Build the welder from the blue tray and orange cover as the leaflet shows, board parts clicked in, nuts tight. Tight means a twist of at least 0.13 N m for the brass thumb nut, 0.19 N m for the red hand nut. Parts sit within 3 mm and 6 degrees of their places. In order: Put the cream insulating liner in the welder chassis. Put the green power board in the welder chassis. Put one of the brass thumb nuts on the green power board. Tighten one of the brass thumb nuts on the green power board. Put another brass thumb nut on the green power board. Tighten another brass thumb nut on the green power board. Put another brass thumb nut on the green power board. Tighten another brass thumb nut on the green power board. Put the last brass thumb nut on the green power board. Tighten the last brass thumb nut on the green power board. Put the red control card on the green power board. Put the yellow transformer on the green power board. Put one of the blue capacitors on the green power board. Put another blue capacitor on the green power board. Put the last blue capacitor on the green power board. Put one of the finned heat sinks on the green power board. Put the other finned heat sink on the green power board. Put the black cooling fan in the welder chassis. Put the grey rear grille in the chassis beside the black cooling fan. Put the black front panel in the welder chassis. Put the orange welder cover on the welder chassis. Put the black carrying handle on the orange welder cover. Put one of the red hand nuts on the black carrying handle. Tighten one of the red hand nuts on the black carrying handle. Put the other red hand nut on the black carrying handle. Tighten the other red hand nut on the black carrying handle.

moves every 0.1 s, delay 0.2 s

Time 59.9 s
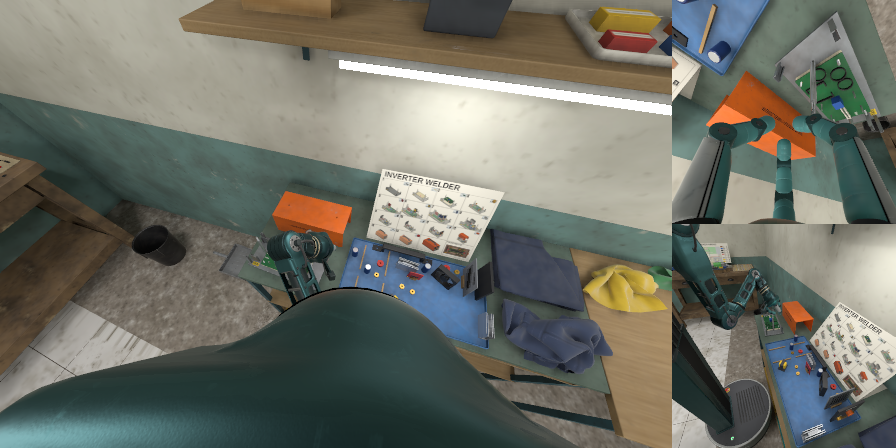C558 R485672333493589544400492500026t500479653i518511652m482511653e497649254

R550510492489508497500
R550511492488508497500
R550511492488508498500
R550512492489508500500
R549514493489507502500
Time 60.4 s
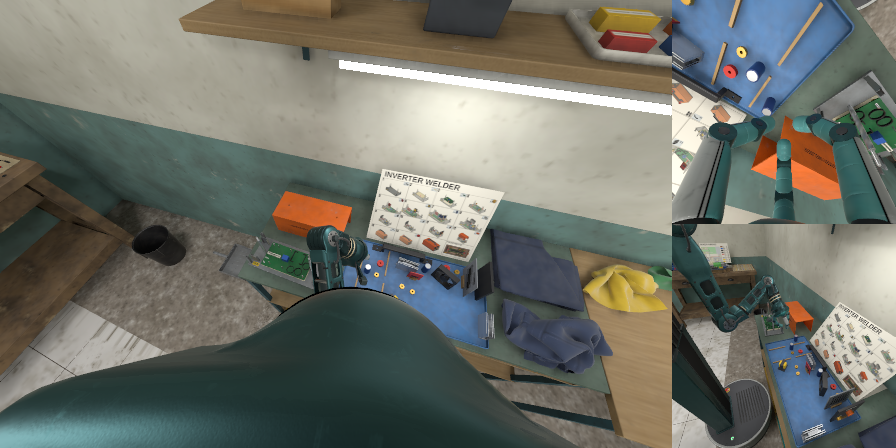C558 R511678329503596529401499515026t500479653i518511652m481511653e501649255

R541524494489506503500
R531534496489505503500
R517538498492503503500
R506536500495501502500
R500528501
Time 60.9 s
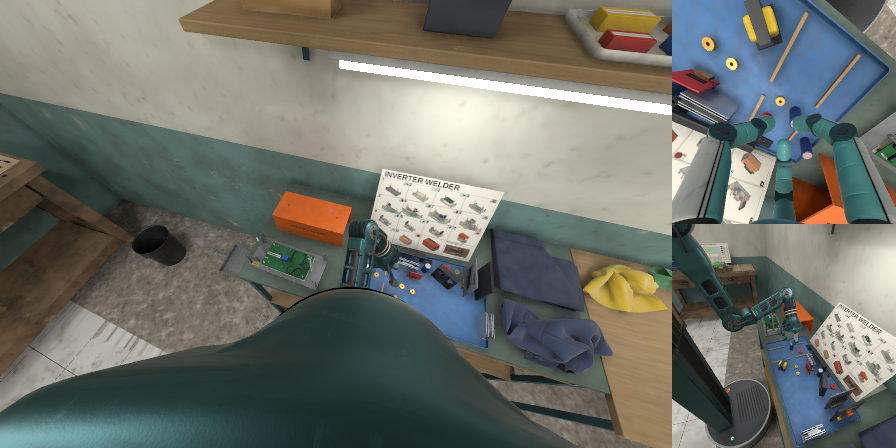C558 R537690324501600505404500528026t500479653i518511652m481511653e506647263

R499520500
R499511500
hold
hold
hold
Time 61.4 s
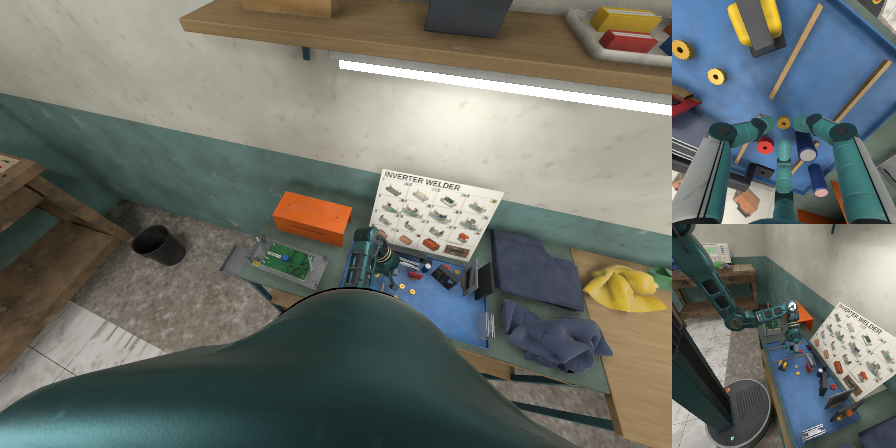C558 R538704324499600500404499529026t500479653i518511652m481511653e507647265

hold
R500506500499499499500
R500513501
R500514502
R500510501
R500505500
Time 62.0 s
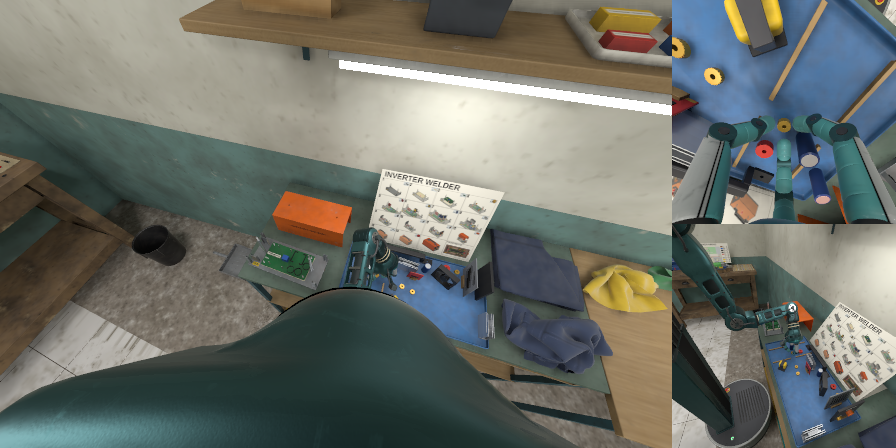C558 R538707324500600499404501528026t500479653i518511652m481511653e507647265

hold
hold
Rt500503500i498499501m503498500
Rt500506500i496498501m505497500
Ri496498500
Rt500501499i498499499m502499499
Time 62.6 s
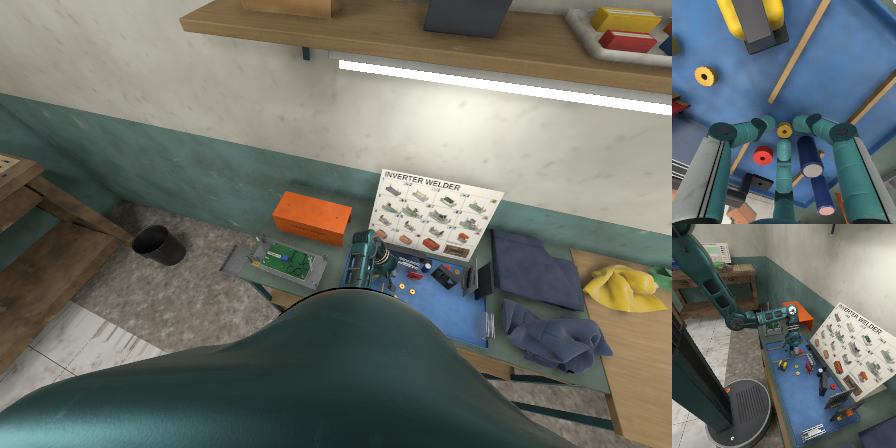C558 R538710324500600500404500528025t500479653i518510652m482511653e507647265

Rt500508496i489493494m511494494
Rt500515493i481489489m519489489
Rt500521489i474485482m526485482
Rt500526484i468482475m532482475
Rt500525485i470482477m529483477
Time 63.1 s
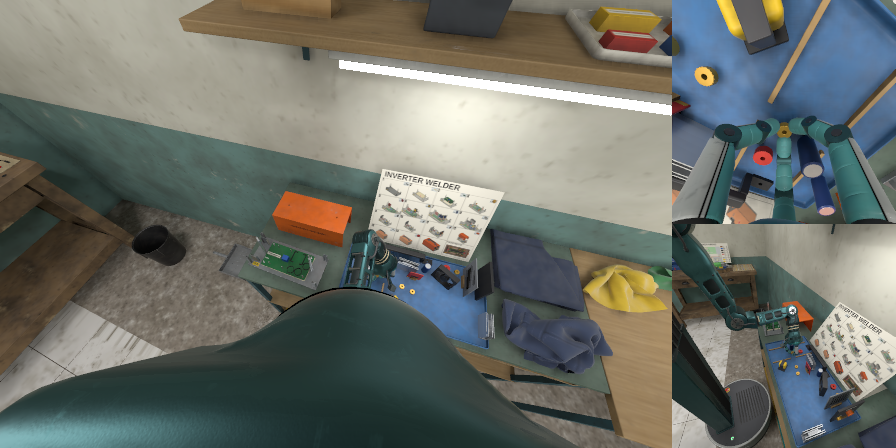C558 R538710324500600500404500528014t500485651i513508652m487507652e507647265

Rt500523486i471483479m527484480
Rt500522487i473484480m525485481
Rt500521488i474485482m524486483
Rt500520489i475485483m523487484
Ri476486483
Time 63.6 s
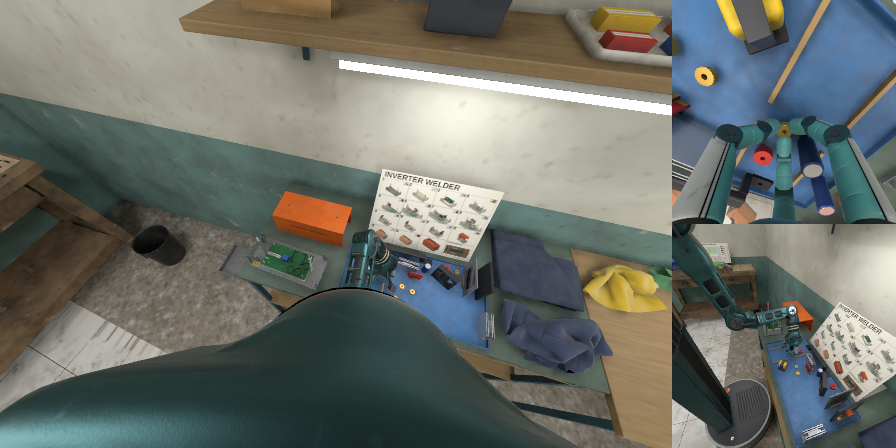C558 R538710324500600500404501528011t500486652i513507652m489507651e507647265

Rt500519489
R499498500i477486484m521488485
R498485500t500518490m521488486
R496472499500499500500
R488471499500493500500i477486484
R479478499500486500500
R473484499500482500500
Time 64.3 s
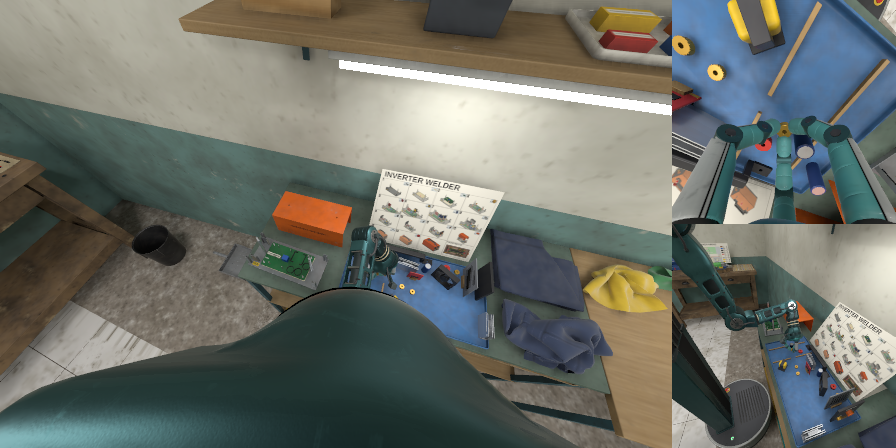C558 R537702324501600500403501526011t500486652i513507652m489507651e506647265

R470486499500482500500
R470487499500482501500
R470487499500482501500
R470487499500482500500
R470487499500482500500i478486485
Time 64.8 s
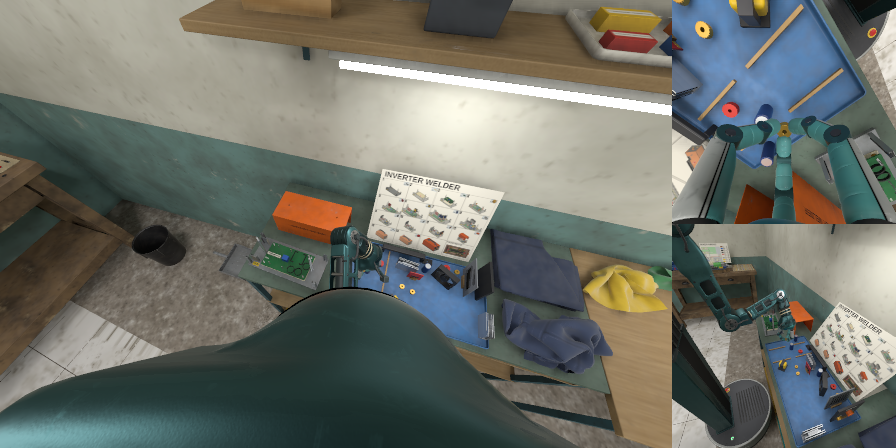C558 R522693323501600500400501493011t500486652i513507652m489507651e503648258

R470488499500482501500
R470488499500482501500
R470487499500481501500
R470487499499481500500
R471487499500482500500i478486485m520489487
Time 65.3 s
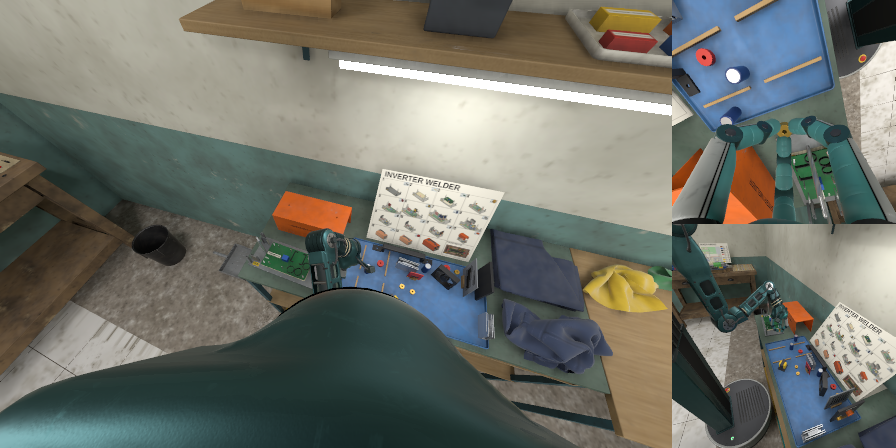C558 R505686323501600501409501459011t500486652i513507652m489507651e501649254

R470487500500483501500
R470487499500482501500
R470487499500482501500
R470487499500482500500i478486485
R471488499500482500500i478486485
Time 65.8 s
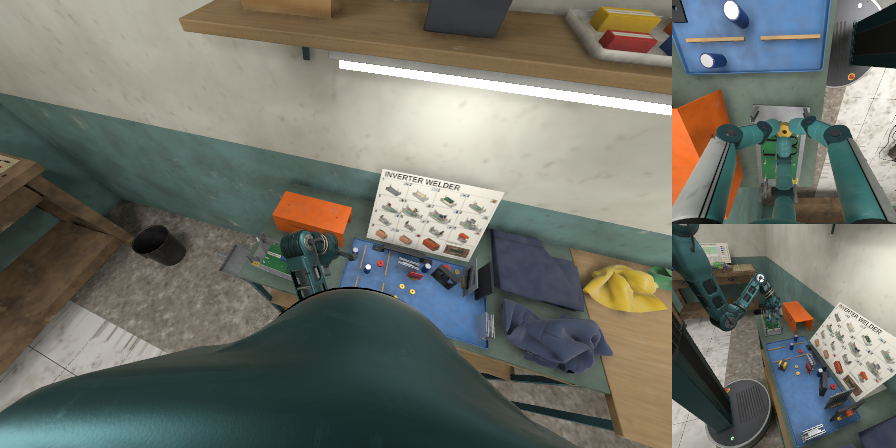C558 R490679322501600500426501433012t500486652i513507652m489507651e498649254

R473491499500482501500i478486485
R475495499500482501500i478486485
R477502499500483500500i478486485
R479511500500486500500i478486485
R484529500500492501500i478486485
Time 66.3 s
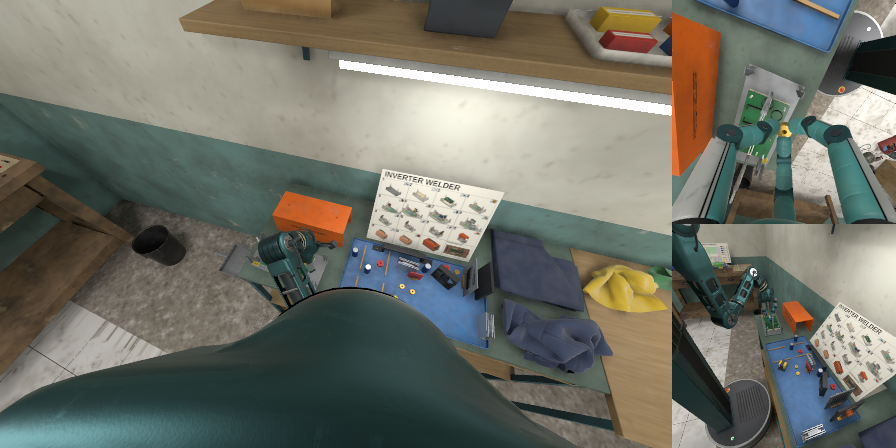C558 R473674321501600501457501410012t500486652i513507652m489507651e495648256

R490543500i478486485
R496545499i478486485
R499539499i478485485
R500530500i478485485
R501521500500500500500i478485485
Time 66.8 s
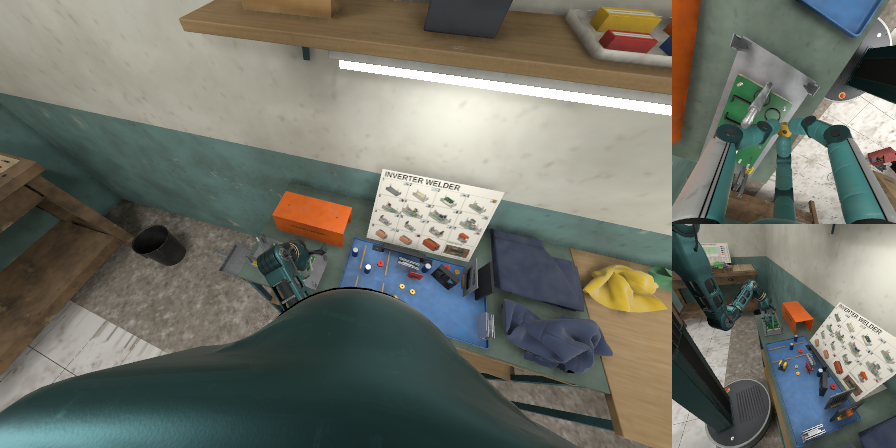C558 R467692321501600500466501406012t500486652i513507652m489507651e497649252

R501511500i478485485
Ri478485485
Ri478485485
Ri478485485
Ri478485485
Ri478485485
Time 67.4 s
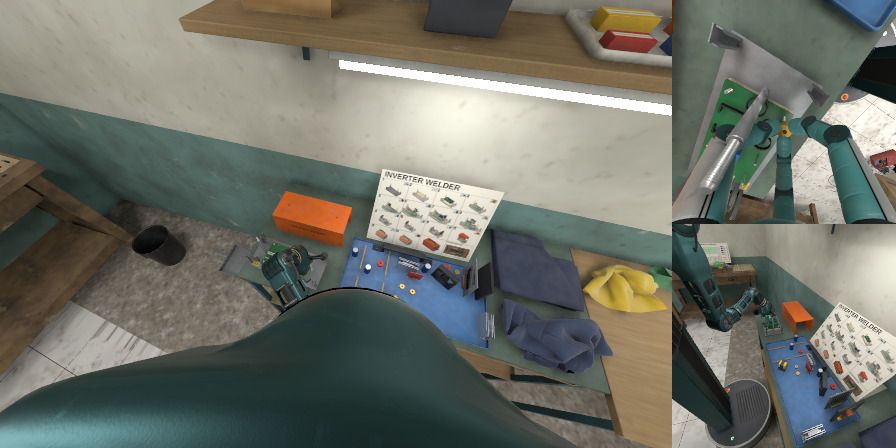C558 R467700321500600500466501406012t500486652i513507652m489507651e498649250

Ri478485485m520489488
Ri478485485m520489488
Ri479485485m520489487
R500502500i479485485m520489487
R500505500i480486486m520489487
R501505500t501517490i480486486m519490488
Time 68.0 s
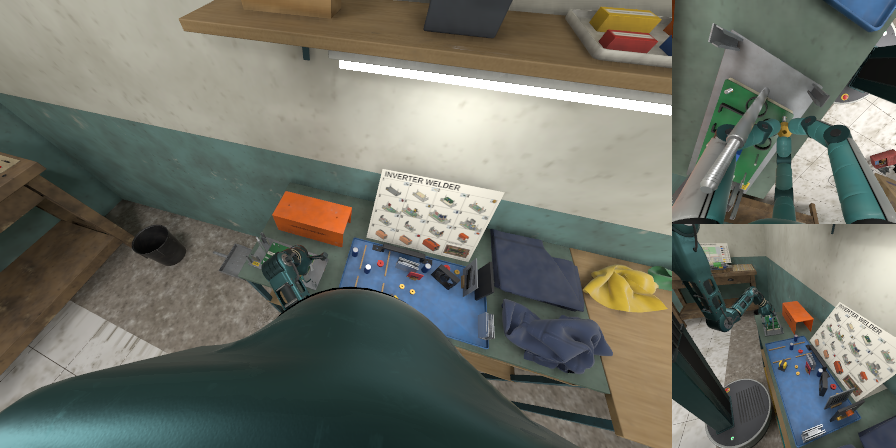C558 R467700321500600501466501406012t500486652i513507652m488507652e498649250

R501504500i480486486m519490488
R500504500i480486486m519490488
R500504500i479486486m520489488
Rt501518490i479485485m520489487
Rt501518490i479485485m521489487
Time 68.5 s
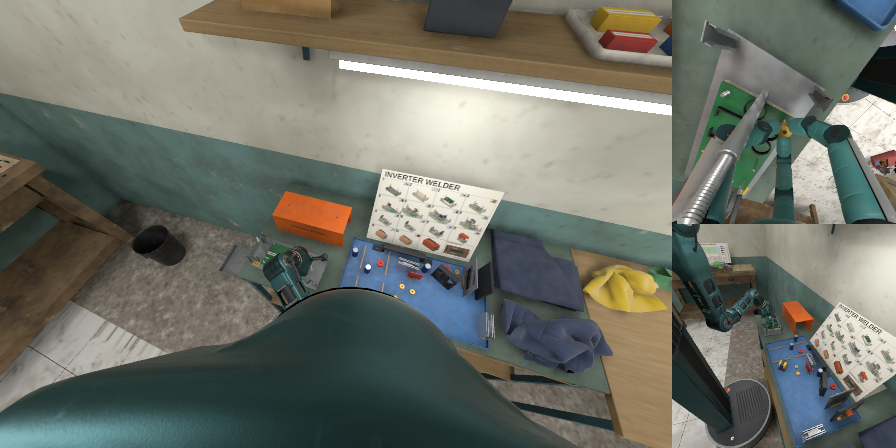C558 R467703321500600500466501406012t500486651i513507652m488507652e498649250

Rt501518490i479485485m521489487
Rt501518490i479485485m521489487
Rt501518490i479485485m520489487
Rt501518490i479485485m520489487
Rt501517490i479485485m520489487
Rt501517490i479485485m520489487
R500501500500500499500t501517490i479485485m520489487
R500502500t501518490i479485485m521489487
R500504500t501518490i479485485m521489487
R500505500t501518490i478485485m521489486
R500505500t501518490i478485485
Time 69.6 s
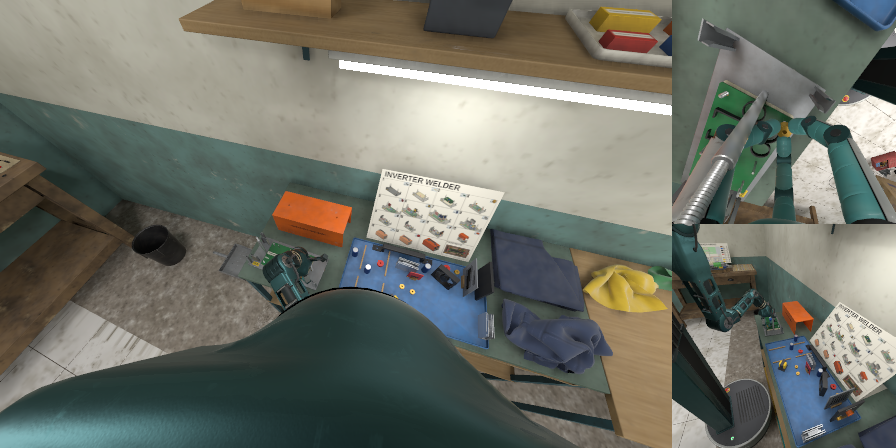C558 R467704321501600501466501406012t500486651i513507652m488507652e498649250

R500505500t501518490i479485485m521489487
R500504499t501518490i479485485m520489487
R500500500t501518490i478485485m521489487
Rt501518490i478485485m521489487
Rt501519490i478485485m521489487
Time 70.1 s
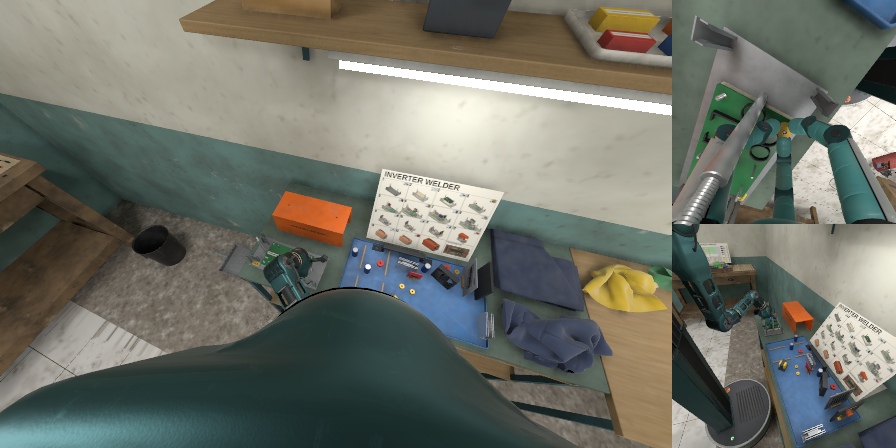C558 R467705322501600501466501406011t500486651i513507651m489507651e498649250

Rt501518490i478485485m521489487
Rt501518490i478485485m521489487
Rt501519490i478485485m521489487
Rt501516491i481487487m518491489
Rt500507497i492494496m508496496
Rt500499500i500500501m499500500
Rt500499500i501500500
Rt500498500i501501500m499501500
Rt500498500i502501499m499501500
Rt500497500i503502500m497502500
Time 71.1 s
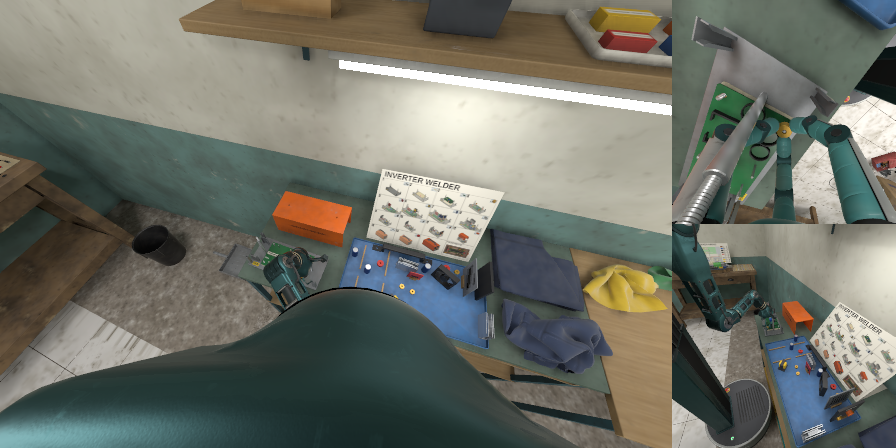C558 R467705321501600501466501406015t500484652i514508653m487508652e498649250

Ri503501499
Ri501501500m497502500
Rt500498500i501501500
Rm498501500
hold
hold
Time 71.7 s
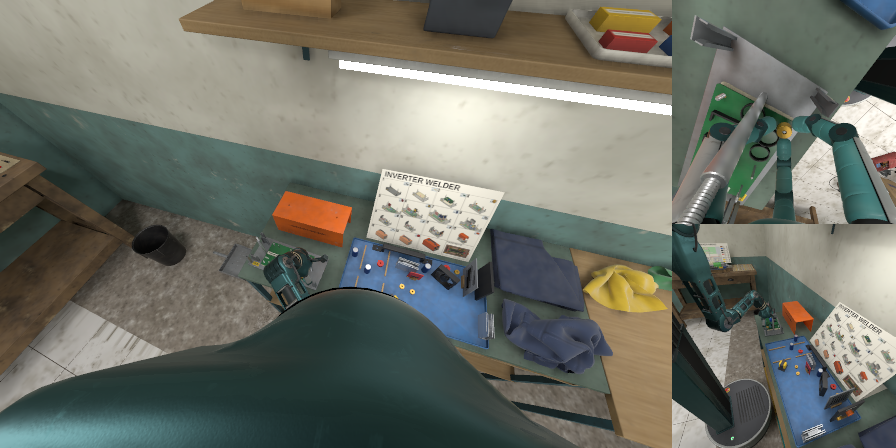C558 R467705321501600500466501406023t500481652i517510652m483510652e498649250

R500492499500498499500
R500485499500495497500i500500501m500500501
R500489499501490494500t500504499i495497498m505497498
R500496500501486492500t500501500i499500500m501500500
R500499499501485491500t500505498i494496497m507496497
R500499499501485491500t500498501i502501501m498501501
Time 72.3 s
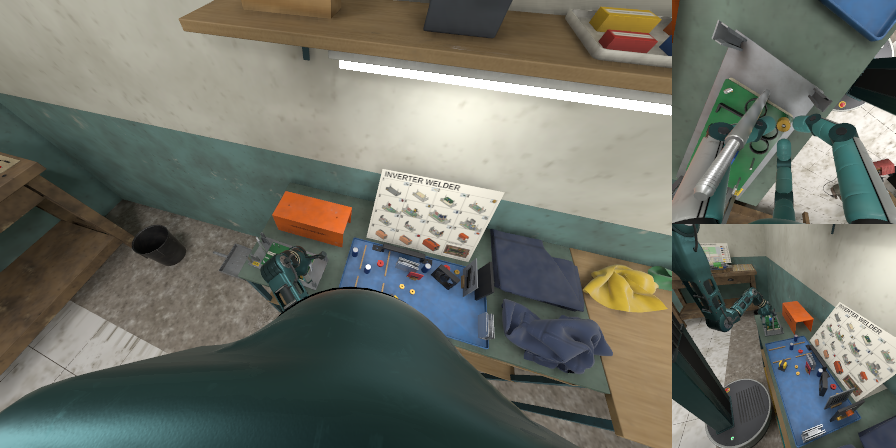C558 R467701321506600502474503403023t500480652i517510652m483510652e498649250

R501500499500485491500t500498501
R501500499499485491500
R500500500499486491500
R500500500499486491500
R500500499498486491500
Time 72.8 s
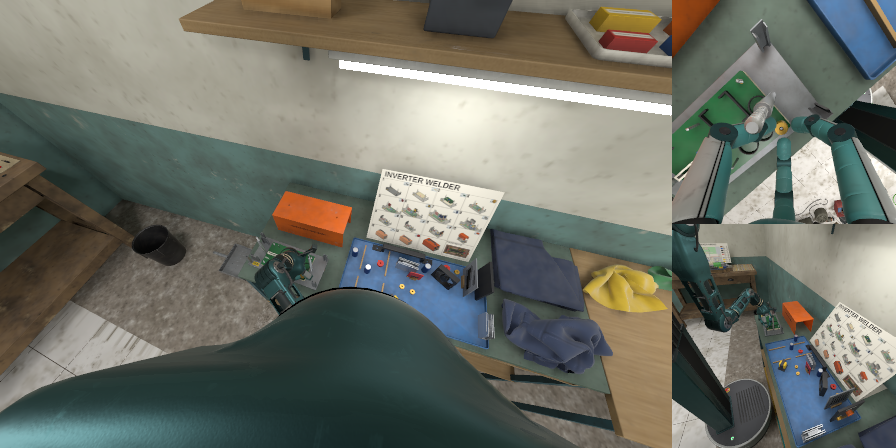C558 R468701321522597506504506400022t500480652i517510652m483510652e498649249

R500500499497486490500
R500500500497486490500
R500501500497487491500
R501507499498492494500
R501512499499497498500
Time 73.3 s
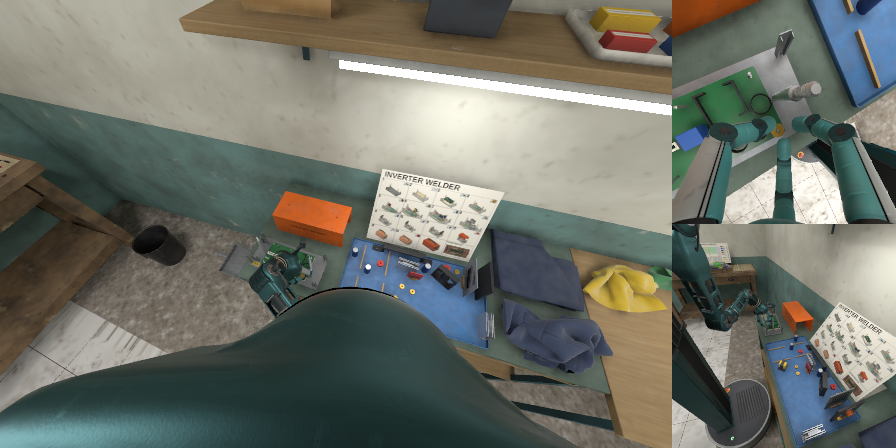C558 R469700321538592511531498405023t500480652i517510652m483510652e497649249

R501509500
hold
hold
hold
R499500500500501500500t500501500
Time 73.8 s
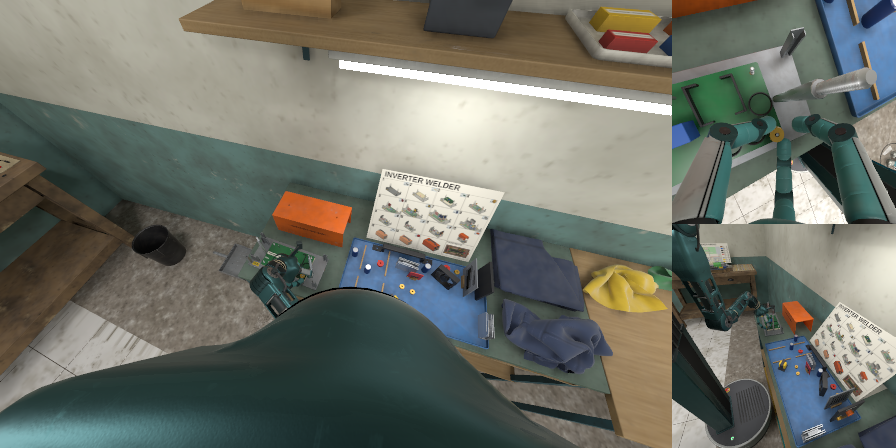C558 R469704320542590512538495408023t500480652i517510652m483510652e497649250

R499500500500505500500t500513494i484491491m516491491
R499501500500525500500t500525486i470483479m530483479
R499501500499546500500t500527483i469482475m532481474
R499500500499554500500t500521488i487493491m524486483
R499500500500552499500t500514493i502501503m517490489
R500501500500531499500t500500501i508505508m506496497
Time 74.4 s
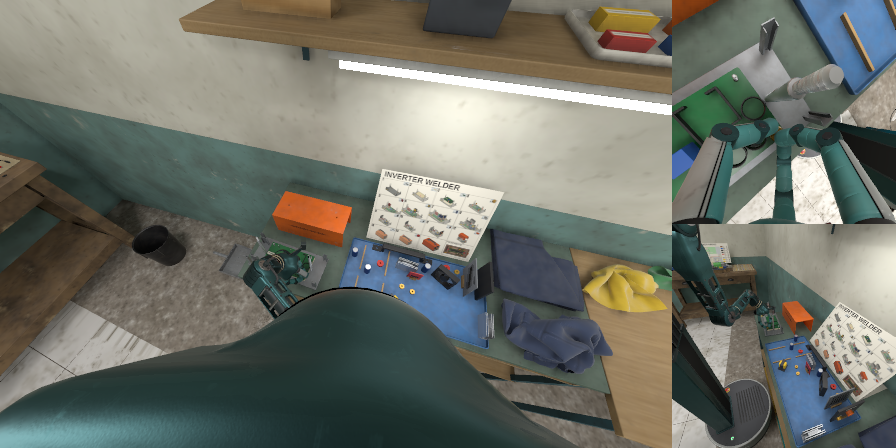C558 R468704320543590496502495400010t500484650i492496636m487508650e489648258

R501501500500505500500t500495502i507504505m499500500
R502502499499477501500t500495502
R502502499499454501500t500497501
R502502499500444500500
R502502500500446500500t500497503i518511514m498501501
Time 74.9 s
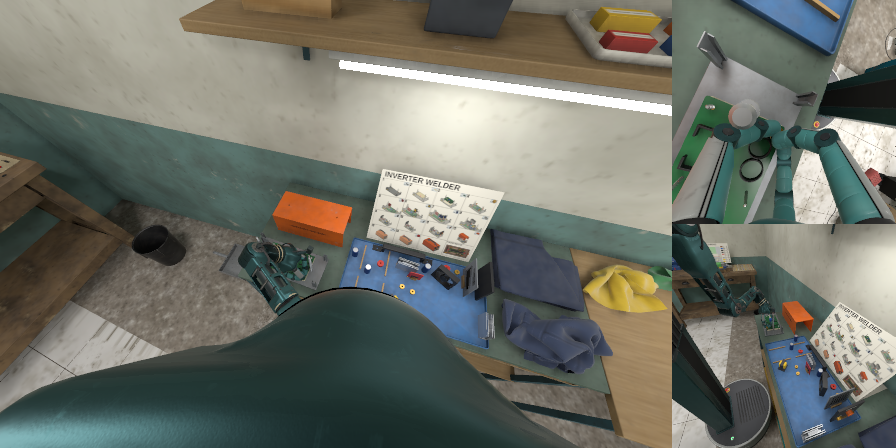C558 R468704320540590482468495405008t500486649i495497638m485509651e484645265

R501502501500467501500t500502501i512507511m505497498
R500502501500493501500t500509497i502501504m514492493
R498503501500522500500t500516492i484491488m523487485
R498503500499544500500t500512494i486492491m518489489
R498503501500554500500t500508496i496497497m514492492
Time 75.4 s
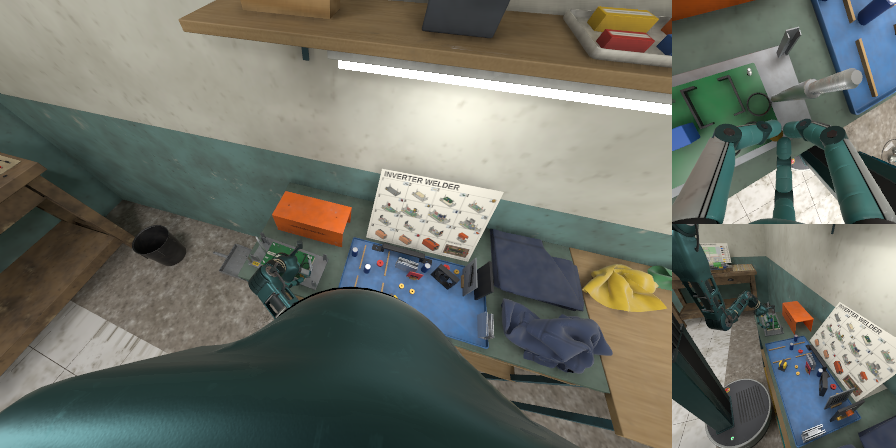C558 R469703321542590510533495406007t500488650i506504649m486508651e495649251

R498503502500552500500t500507497i499500500m511494494
R499503502500531500500t500503499i504502502m508496496
R500503501500505500500t500497501i511506505m501499499
R501503500500476501500t500493503i515509507m497502502
R501503500500454501500t500491503i514508506m496502502
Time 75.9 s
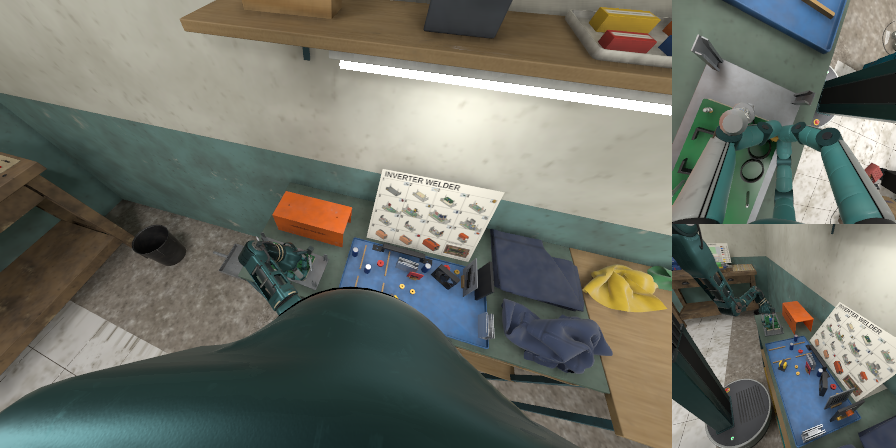C558 R468703320537590476455495411003t500488650i501501646m487508651e482644268

R501503500500444501500t500490504m496502502
R501503500500446501500t500493503i500500501m499500500
R501503501501467500500t500502500i489494495m510494495
R500503502500493500500t500511495i478487487m521488488
R498504502499522501500t500519490i471484479m528484480
